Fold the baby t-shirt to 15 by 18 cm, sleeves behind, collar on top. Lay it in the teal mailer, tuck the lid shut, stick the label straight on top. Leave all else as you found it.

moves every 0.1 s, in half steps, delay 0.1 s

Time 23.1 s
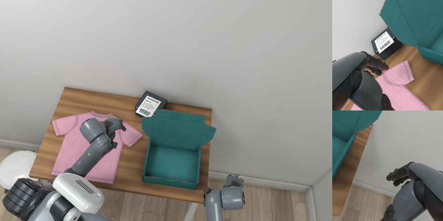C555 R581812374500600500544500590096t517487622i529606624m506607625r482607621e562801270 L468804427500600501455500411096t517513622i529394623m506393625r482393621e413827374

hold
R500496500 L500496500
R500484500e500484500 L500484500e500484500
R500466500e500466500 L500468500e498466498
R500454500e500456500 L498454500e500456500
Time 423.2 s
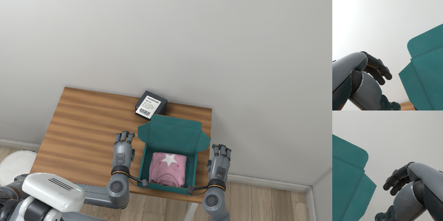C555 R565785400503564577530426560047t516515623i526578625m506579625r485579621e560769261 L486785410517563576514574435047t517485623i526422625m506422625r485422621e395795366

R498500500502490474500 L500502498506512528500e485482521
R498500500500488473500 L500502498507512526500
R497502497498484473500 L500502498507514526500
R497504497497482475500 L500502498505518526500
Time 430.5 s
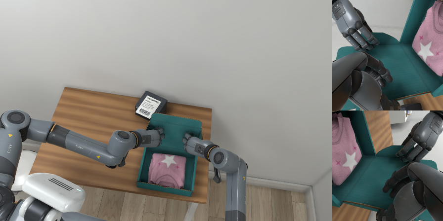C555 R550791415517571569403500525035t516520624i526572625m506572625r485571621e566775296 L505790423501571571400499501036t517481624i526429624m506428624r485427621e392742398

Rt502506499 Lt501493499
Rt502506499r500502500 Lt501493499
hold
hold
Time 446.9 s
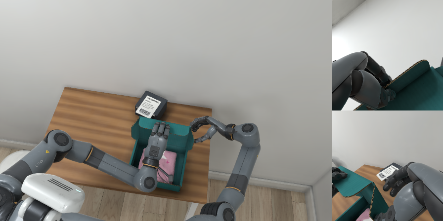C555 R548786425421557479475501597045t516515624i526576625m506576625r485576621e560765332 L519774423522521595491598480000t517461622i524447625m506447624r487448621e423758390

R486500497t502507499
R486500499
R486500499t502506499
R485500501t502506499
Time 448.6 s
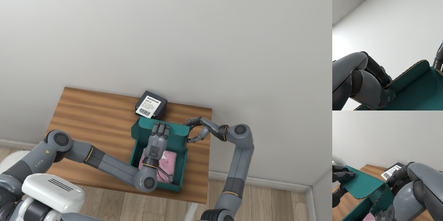C555 R543786424421557478474501597040t518519623i526576625m506576625r485576621e560768330 L519774423522521595491598480000t517461623i524447625m506447624r487448621e423758390

R519502506 L501506506491500502500
R519502508i500501500 L501500506485500503500
R518502510 L501494506479500504500
R514502509t500501500 L500492508472500506500
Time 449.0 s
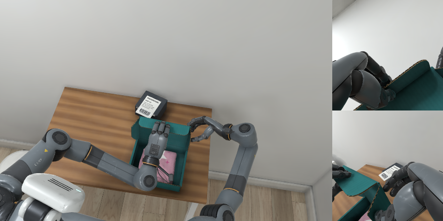C555 R547786425421557478473501596040t518519624i526575625m506576625r485576621e560766332 L519774424522528593489596474000t517461623i524447624m506447624r487448621e422757390

R512502509 L500488508468500507500
R509502506t499500500 L500486508468500507500e486484509
R505500505 L500486510468498507500e490484508
L502488511472498506500
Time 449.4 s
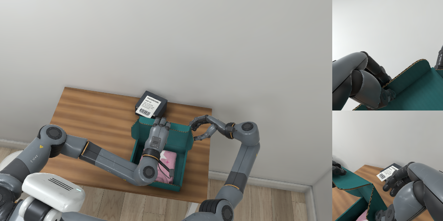C555 R549786427421557478474501596040t517519623i526576625m506576625r485576621e558764336 L519771425519552583484585450000t517461623i524447624m506448624r487449621e418754393

Rt499499500 L501490506481500504500
R500500500
Rt500498500 L500498502496500499500
hold
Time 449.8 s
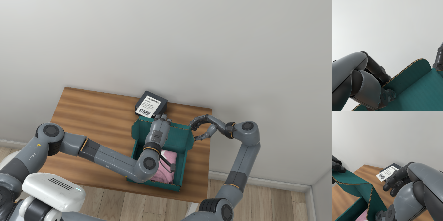C555 R549786427421557478473501596040t517519623i526576625m506576625r485576621e558764336 L519770426518560578482580442000t517461623i524448624m506448624r487449621e417753393

hold
L500500500t502482493i499513494m500506497r500503499
Lt501494498i500504498m500502499r500501500
Rt500499501 Lt500501500i500499500m500499500r500499500
Lt500501500i500499500
Lt500501500i500498500m500498500r500498500
Lt500502500i500498500m500498500r500497500
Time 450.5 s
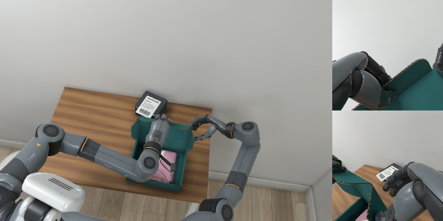C555 R549786427421557478474501596042t517518624i526576625m506576625r485576621e558764336 L519770426518561577482580442001t517464623i524446625m506447624r487448621e417753393

Rt500499500 Lt500506500i501492500m500492500r499492500
Lt500512500i501487500m500488500r499491500
Rt501499499 Lt500516500i501485500m500487500r499487500
Lt500514500i501486500m500485500r499484500
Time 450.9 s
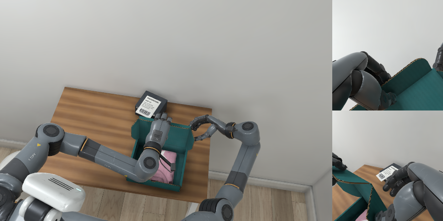C555 R549786427421557478474501596042t516517624i526576625m506576625r485576621e558764336 L519770426518561577482580442019t517472623i525436624m506437624r486439621e418753393

Rt501500499 Lt500508500i501491500
Lr499492500
hold
Rt500501500
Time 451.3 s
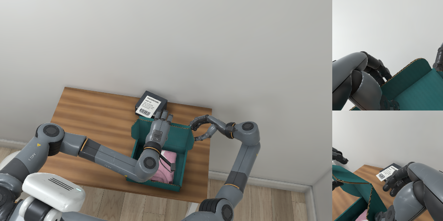C555 R549786427421557478474501596042t517517623i526576625m506576625r485576621e558764336 L519770426518561577482580442040t517482623i526425624m506425624r485425621e418753393

Lr500499500
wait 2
L498498498
hold
Rt500501501 L499498496
L499496494498500500500
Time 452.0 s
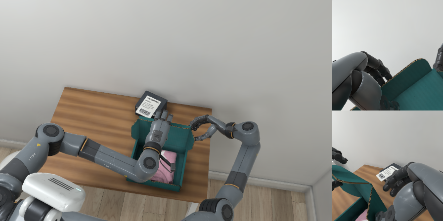C555 R549786427421557478474501596042t517517623i526576625m506576625r485576621e558764336 L519770426518561578482580442041t517482623i526425624m506425624r485424621e417753393

L498492491494502499500
L495490487495502497500
L492486482495500497500
L491484477492500498500
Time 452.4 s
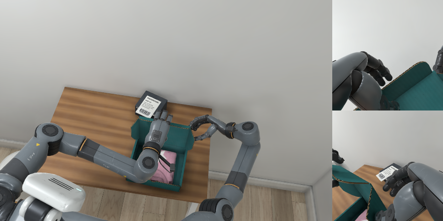C555 R549786427421557478474501596041t517518624i526576625m506576625r485576621e558764336 L518768423520563575483578440041t517482623i526425624m506425624r485424621e416754393

Rt500500499 L491482476492500498500
L489482475493500496500e495494503
L487484477493500496500
Rt500499500 L486484481493502496500
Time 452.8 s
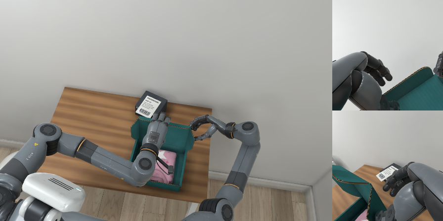C555 R549786427421557478474501596041t517518623i526576625m506576625r485576621e558764336 L516764418521567571485574435041t517482623i526425624m506425624r485424621e415753394

L485490486491504496500
L481496494487506495500
L472500498486508491500
L461502500484510488500
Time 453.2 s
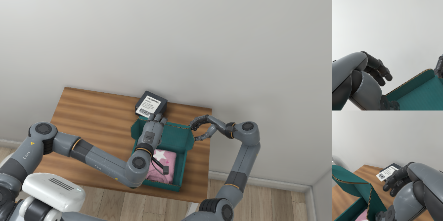C555 R549786427421557478474501596042t517518623i526576625m506576625r485576621e558764336 L513763415525571566485570430041t517482623i526425624m506425624r485424621e411754394

L448500503482510488500e426510502
L441502506482510488500e416508498
L438504505482510488500e410510491
L435506506482510488500e403508483
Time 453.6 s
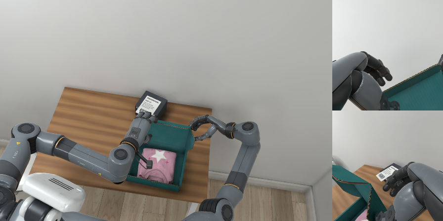C555 R549786427421557478474501596042t517517623i526576625m506576625r485576621e558764336 L503763415537576553485562423041t517482623i526425624m506425624r485424621e395757395

L437508507482512488500e405504477
L441508508482512488500e408500472
L449508507480512489500e419496470
L459510510480512489500e427492470
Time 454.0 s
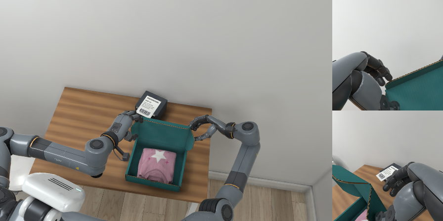C555 R549786427421557478474501596042t517517623i526576625m506576625r485576621e558764336 L488765417549579537482550415041t517482623i526425624m506425624r485424621e369758388

Rt500501500 L466516515478516489500e433490467
L473520523476520489500e437482468
L475526531474520488500
L477530540474520488500
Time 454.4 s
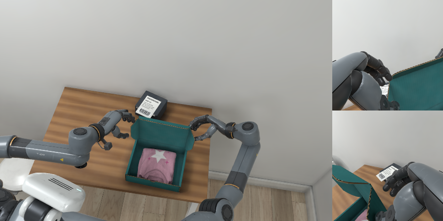C555 R549786427421557478474501596041t517518623i526576625m506576625r485576621e558764336 L482769420559579515474536411041t517482623i526425624m506425624r485424621e356754382

L482534545474520488500
L485534548476520489500
Rt501500500 L488534546475520491500
L491530543477520491500
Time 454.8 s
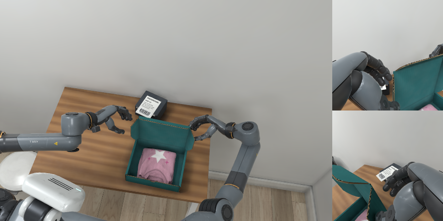C555 R549786427421557478474501596041t517518623i526576625m506576625r485576621e558764336 L478777429566575490462521410041t517482623i526425624m506425624r485424621e352748381

L494524536479518491500
L496520528479516491500e523414527
Re500502500 L496516526483512494500e531420527
Re500498500 L499510524488508497500e528452520
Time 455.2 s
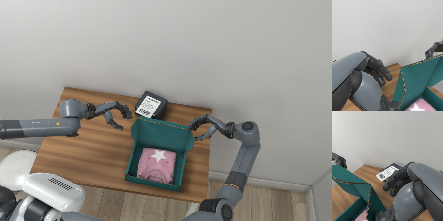C555 R549786427421557478474501596041t517518623i526576625m506576625r485576621e559764336 L478782434568568470451511413041t517482623i526425624m506425624r485424621e355736385

L508510512492510498500e525490516
L510508508492510498500e518522512
Rt499500500 L512508509492510498500
L515508507492510498500
